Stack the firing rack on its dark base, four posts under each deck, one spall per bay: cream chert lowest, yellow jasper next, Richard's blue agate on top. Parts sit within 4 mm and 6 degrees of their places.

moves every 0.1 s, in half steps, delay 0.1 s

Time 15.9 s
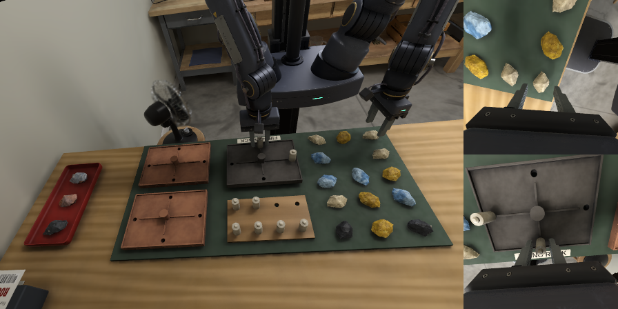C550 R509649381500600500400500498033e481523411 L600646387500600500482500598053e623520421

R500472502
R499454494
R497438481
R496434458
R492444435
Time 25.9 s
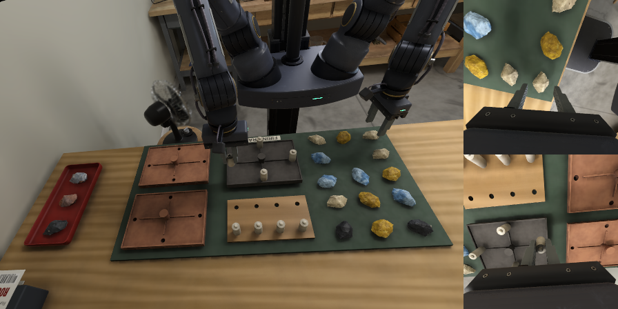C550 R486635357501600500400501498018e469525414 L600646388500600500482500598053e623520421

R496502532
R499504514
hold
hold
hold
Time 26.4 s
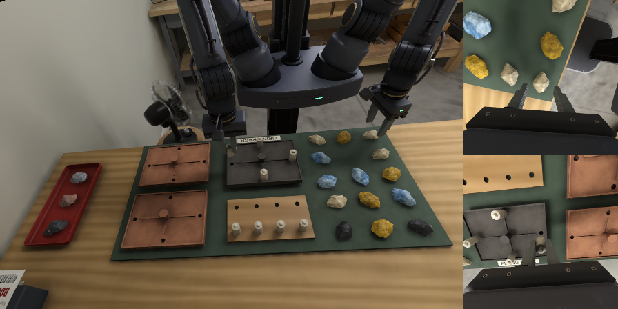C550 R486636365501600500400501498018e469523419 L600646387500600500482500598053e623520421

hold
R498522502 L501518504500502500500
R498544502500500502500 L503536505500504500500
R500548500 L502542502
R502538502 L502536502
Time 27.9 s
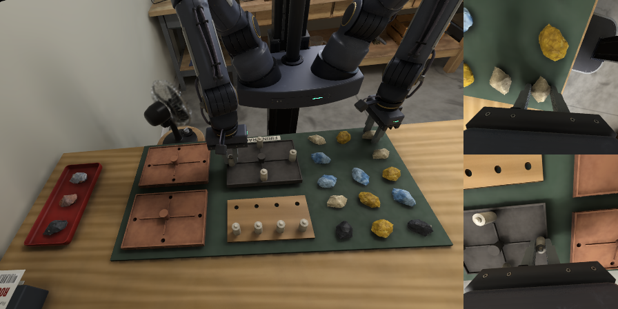C550 R485648364500600500400500498018e469528411 L600656388500600500483500599039e620525411

hold
hold
hold
hold
R500504502500500500515
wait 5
R500488502 L500492502
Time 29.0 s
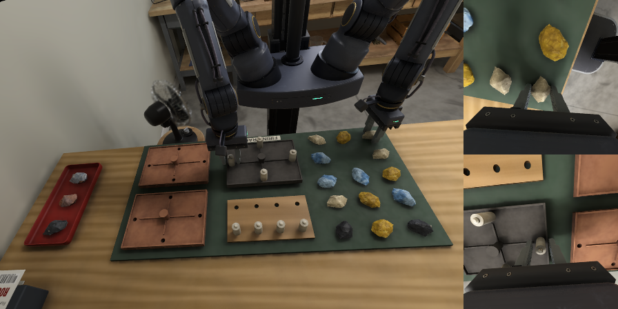C550 R485648364500600500400500498033e469528410 L600656388500600500483500599039e620525411

R500472502 L498474502
R497450504498500500506 L480456500500492500500
R489428504 L452444495500478500500
R469418504500500500500 L427444490500464500500
R446422506 L410450489500448500500
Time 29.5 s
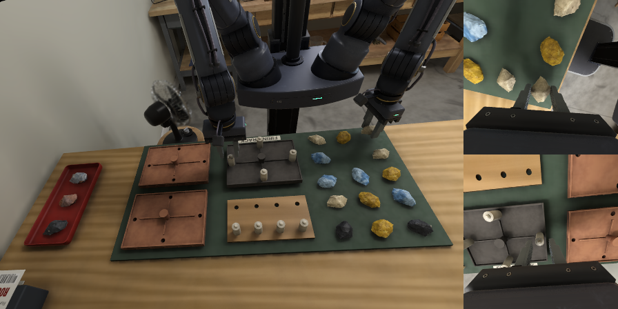C550 R484638365500600499400500498033e468524418 L595648387500600500476500597039e619521417

R427440509 L403456488500432500500
R415462510 L399460487500420502500
R404486510 L399466487500412502500
R402506510 L398470489500410500500
R400522512 L394472488500408500500
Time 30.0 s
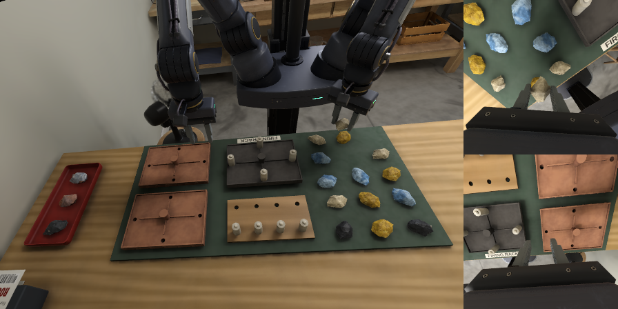C550 R464625367500600500400500498039e464520430 L569637384500600500422500563039e604517419

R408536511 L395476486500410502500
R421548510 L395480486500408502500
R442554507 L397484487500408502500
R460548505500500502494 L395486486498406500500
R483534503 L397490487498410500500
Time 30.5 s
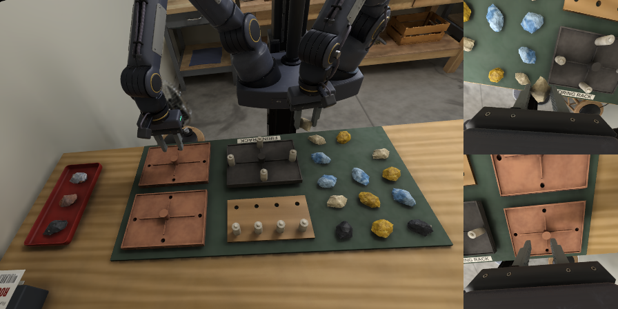C550 R441636369501600500400501498039e457525426 L539631380500600500402500481039e580519421

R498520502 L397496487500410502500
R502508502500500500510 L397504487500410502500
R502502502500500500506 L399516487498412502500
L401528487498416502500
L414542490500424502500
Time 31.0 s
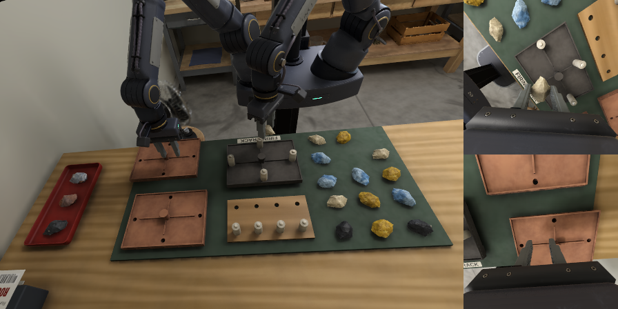C550 R439641369500600500400500498033e455528423 L511631376501600500449500414039e555529424

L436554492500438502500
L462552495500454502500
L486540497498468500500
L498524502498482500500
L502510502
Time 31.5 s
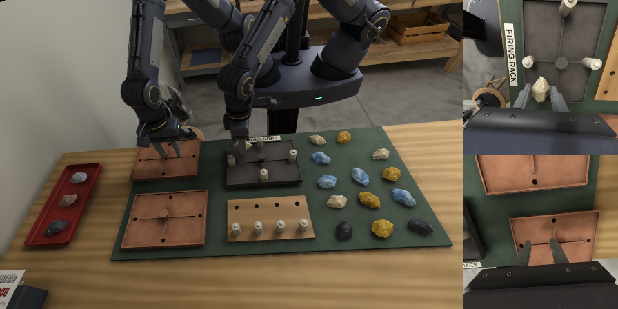C550 R439641369500600500400500498039e455528423 L495643374500600500499500400039e540543424

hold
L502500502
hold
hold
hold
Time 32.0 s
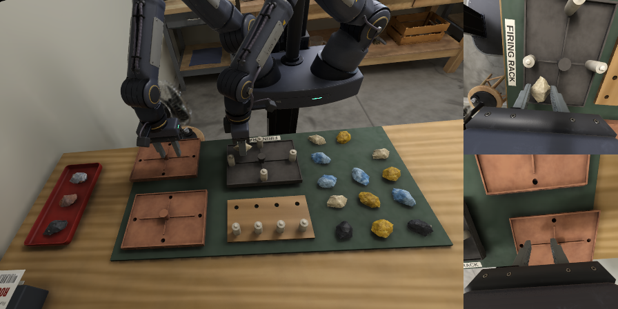C550 R439641369500600500400500498039e455528423 L495645374500600500502500400039e539544424

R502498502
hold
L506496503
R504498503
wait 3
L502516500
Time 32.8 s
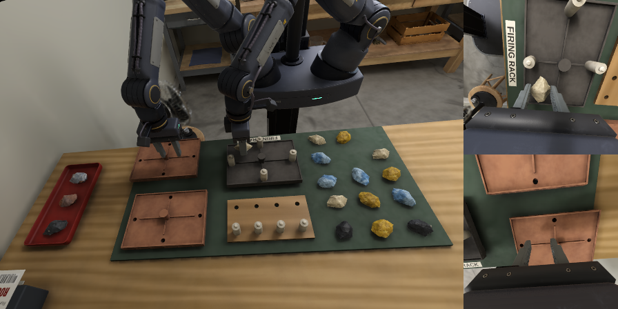C550 R439641369500600500400500498039e455528423 L495645374500600500502500400039e539544424

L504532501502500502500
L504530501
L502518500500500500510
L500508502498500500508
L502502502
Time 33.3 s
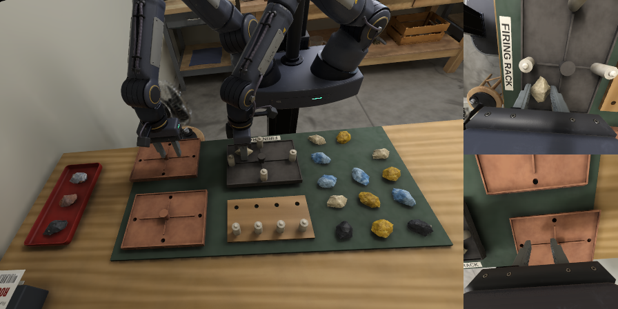C550 R439641369500600500400500498039e455528423 L496651374500600500502500400039e538547422

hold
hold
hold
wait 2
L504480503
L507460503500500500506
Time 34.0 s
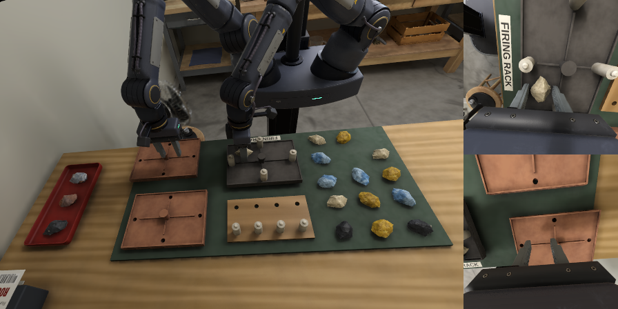C550 R439641369500600500400500498039e455528423 L495651374500600500502500400047e538547422

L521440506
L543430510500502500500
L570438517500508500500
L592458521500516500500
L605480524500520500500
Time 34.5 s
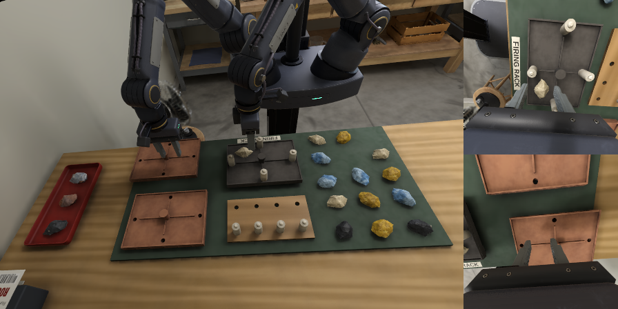C550 R439641369500600500400500498039e455528423 L504637376500600500499500400053e546535427

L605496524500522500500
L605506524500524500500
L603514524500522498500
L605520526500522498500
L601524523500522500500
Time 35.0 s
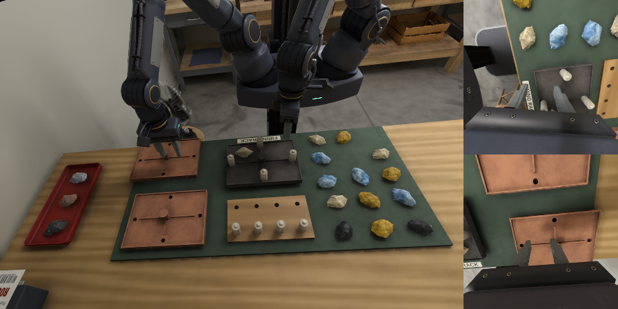C550 R439641369500600500400500498039e455528423 L533636382499600500479500402053e564522428

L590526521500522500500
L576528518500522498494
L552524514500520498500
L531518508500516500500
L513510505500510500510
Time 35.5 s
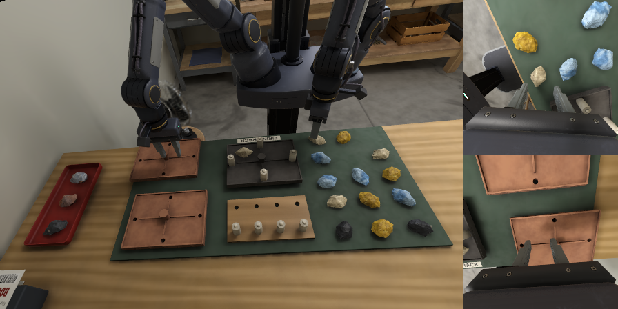C550 R439641369500600500400500498039e455528423 L554644386500600500459500409053e575519424

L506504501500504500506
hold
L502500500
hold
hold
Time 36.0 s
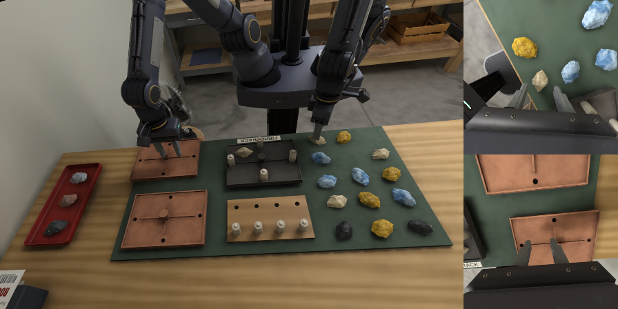C550 R439641369500600500400500498039e455528423 L556645387500600500455500411053e576519422

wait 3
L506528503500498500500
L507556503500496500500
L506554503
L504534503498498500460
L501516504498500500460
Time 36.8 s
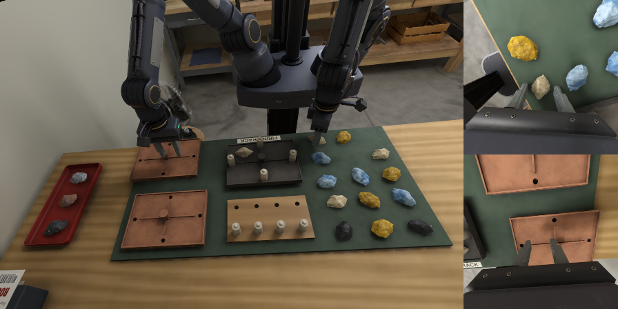C550 R439641369500600500400500498039e455528423 L557654387500600500457500410053e572524416

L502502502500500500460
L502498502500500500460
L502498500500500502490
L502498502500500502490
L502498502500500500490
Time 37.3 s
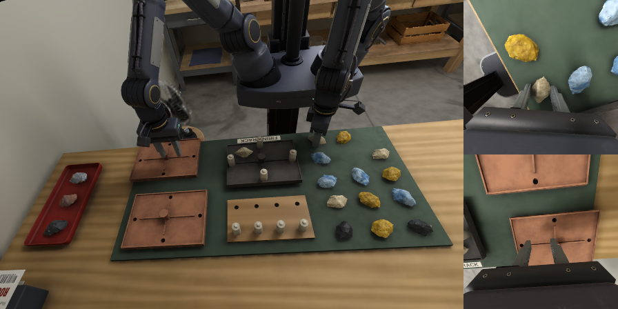C550 R439641369500600500400500498039e455528423 L557656387500600500457500410039e571525415

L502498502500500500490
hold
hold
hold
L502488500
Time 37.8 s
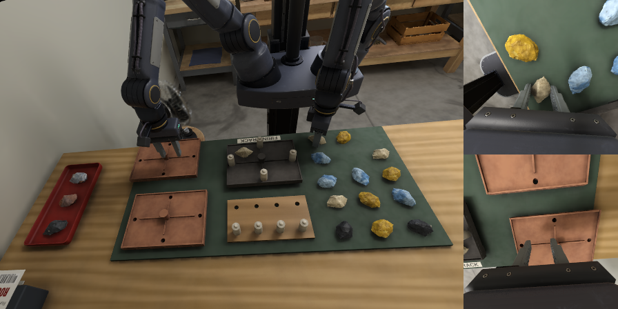C550 R439641369500600500400500498039e455528423 L557656387500600500457500410039e571525415

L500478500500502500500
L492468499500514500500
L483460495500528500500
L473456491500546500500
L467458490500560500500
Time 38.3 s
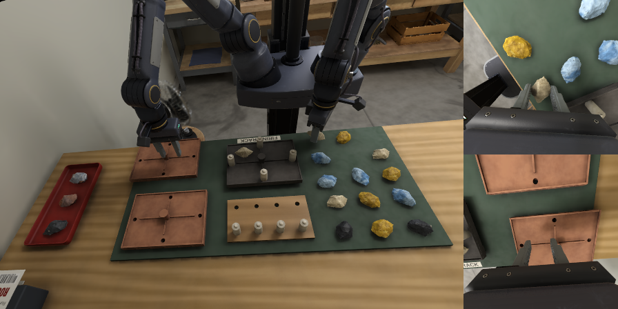C550 R439641369500600500400500498039e455528423 L554648386500600500444500417039e574522419

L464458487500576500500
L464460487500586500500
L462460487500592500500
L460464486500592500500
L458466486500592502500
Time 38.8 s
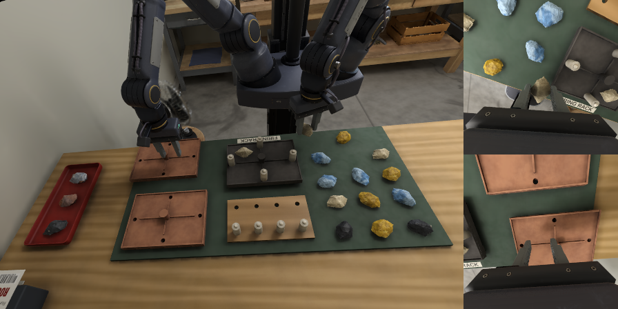C550 R439641369500600500400500498039e455528423 L544638382500600500402500479039e580520419

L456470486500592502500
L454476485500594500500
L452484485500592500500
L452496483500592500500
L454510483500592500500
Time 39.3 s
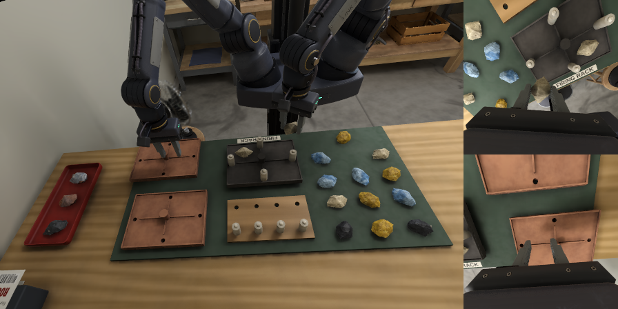C550 R439641369500600500400500498039e455528423 L531631378500600500421500561039e582523412

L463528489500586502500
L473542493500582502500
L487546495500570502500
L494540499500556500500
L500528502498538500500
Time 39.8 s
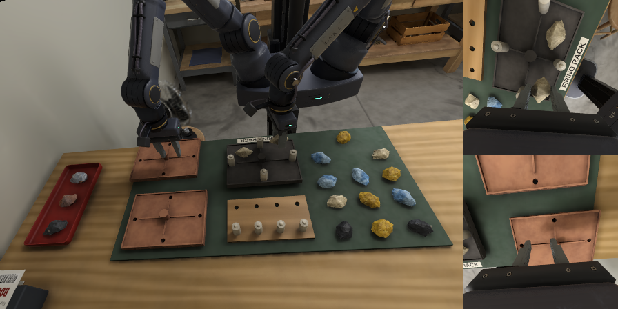C550 R439641369500600500400500498039e455528423 L523641375500600500483500599039e579533401

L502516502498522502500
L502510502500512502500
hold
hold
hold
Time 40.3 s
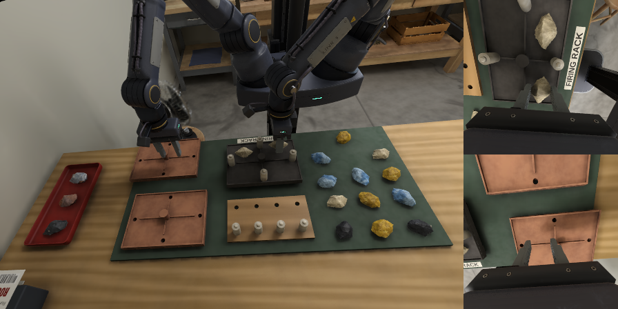C550 R439641369500600500400500498039e455528423 L523645375500600500499500600039e578536398

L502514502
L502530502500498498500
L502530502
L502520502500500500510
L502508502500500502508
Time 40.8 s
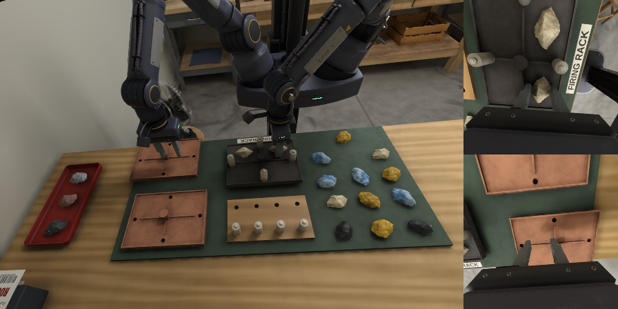C550 R439641369500600500400500498039e455528423 L522650375501600500498500600039e576539397

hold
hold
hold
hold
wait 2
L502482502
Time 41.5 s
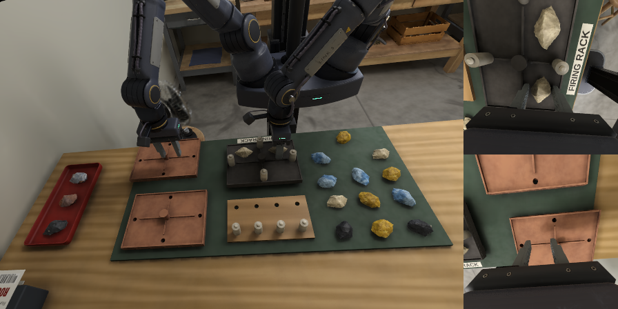C550 R439641369500600500400500498039e455528423 L522651375500600500498500600047e576539397

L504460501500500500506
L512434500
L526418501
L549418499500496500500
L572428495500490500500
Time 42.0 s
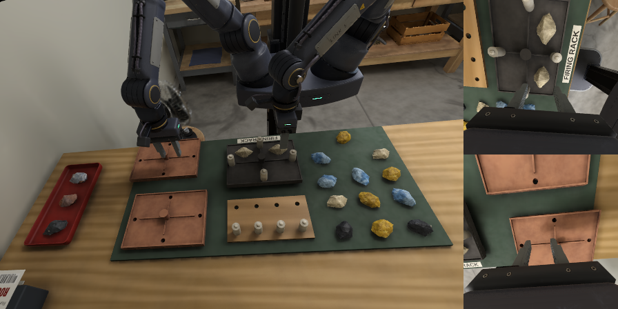C550 R439641369500600500400500498039e455528423 L526636374500600500497500600053e582533401

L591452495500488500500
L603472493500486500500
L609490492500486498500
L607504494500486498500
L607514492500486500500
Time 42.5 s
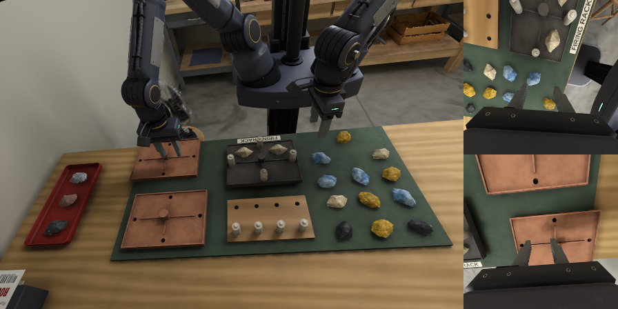C550 R439641369500600500400500498039e455528423 L552627372500600500486500599053e602523409

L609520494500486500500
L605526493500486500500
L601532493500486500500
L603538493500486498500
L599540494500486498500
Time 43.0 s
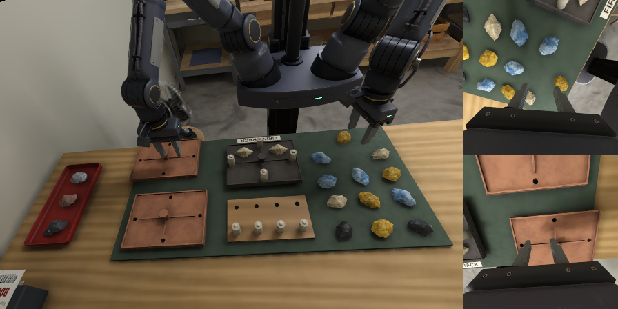C550 R439641369500600500400500498039e455528423 L580634369500600500472500596053e616522414

L587538494498486500500
L574536496498486500494
L549528499500488500500
L531522500500490500500
L512510500500494500510
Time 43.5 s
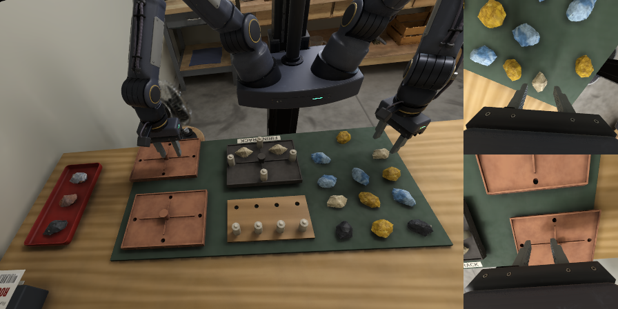C550 R439641369500600500400500498039e455528423 L599644368500600500461500592052e623525413

L504504501500498500507
hold
L504500503
hold
L502498502
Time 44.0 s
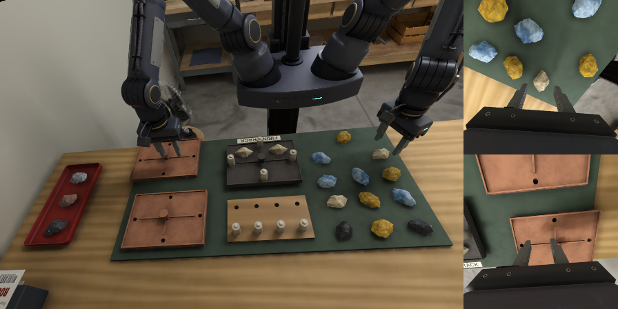C550 R439641369500600500400500498039e455528423 L601645368500600500459500591054e624526412

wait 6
L500500502
hold
hold
hold
L499530504500504500500
L497558504
L498554502500504500500
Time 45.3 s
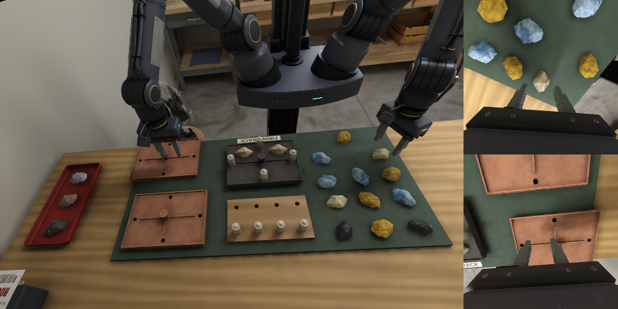C550 R439641370500600500400500498039e455528423 L600647368500600500460500592054e623527410

L500534500498502500460
L502514502498500500460
L501502504500500500460
L502498502500500500500
hold
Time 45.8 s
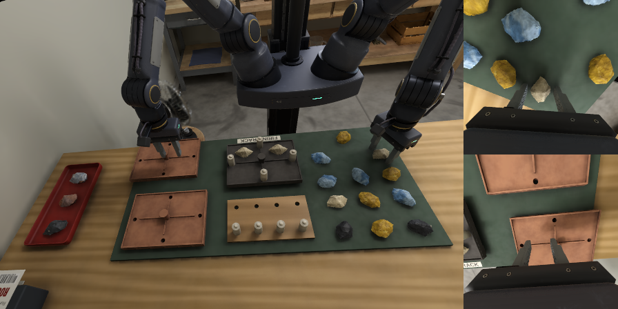C550 R439641369500600500400500498039e455528423 L600656368500600500462500592054e622531404

L500498500500500500460
hold
hold
hold
L500482502
